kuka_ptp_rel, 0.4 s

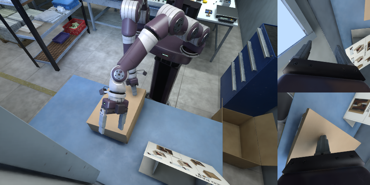R joints -22 31 57 91 144 27 -88, 384 4 970, 27 39 -88, 50 72 47, 0. L joints -14 61 -13 77 123 -29 -50, 712 125 1190, 64 26 -73, -75 40 -52, 78. Torso joints 905. Base. Camera 832 322 1727, -50 -32 -80, -58 82 4

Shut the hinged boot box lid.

R: PTP_REL {A1 -0.99, A2 3.90, A3 1.11, A4 -4.10, A5 1.88, A6 0.38, A7 -1.04}
R: GRIP(0.4)
L: PTP_REL {A1 -0.01, A2 -0.05, A3 0.01, A4 0.07, A5 -0.06, A6 0.01, A7 0.08}
